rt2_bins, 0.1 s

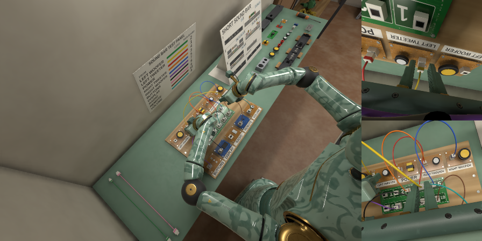R 629 -73 171, 48 9 -87, 17 -99 -1, 11. L 675 127 48, 52 9 -85, -17 99 0, 26. Base. Camera 357 392 869, 40 -28 -87, -66 -75 -6

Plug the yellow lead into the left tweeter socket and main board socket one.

0 128 128 128 128 128 128 255 127 127 130 128 128 128 194 128 128 128
